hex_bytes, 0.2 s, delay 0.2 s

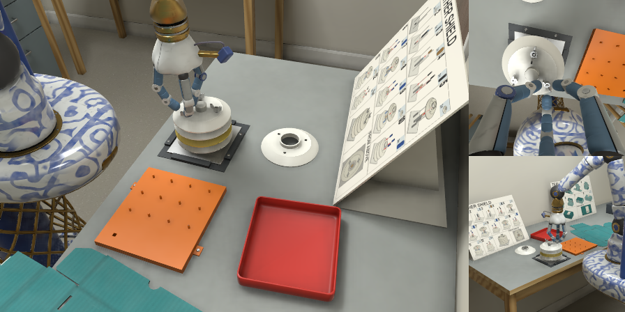R -125 500 674, 0 100 -1, -66 0 -75, 21, tips 0 -18 147, 16 10 146, -16 9 146. Base. Camera 614, -4 69 72, 100 6 0

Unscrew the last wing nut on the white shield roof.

8047F78167FF7FC7D0EBE8008217FE7F37FA8008177F4801800800800
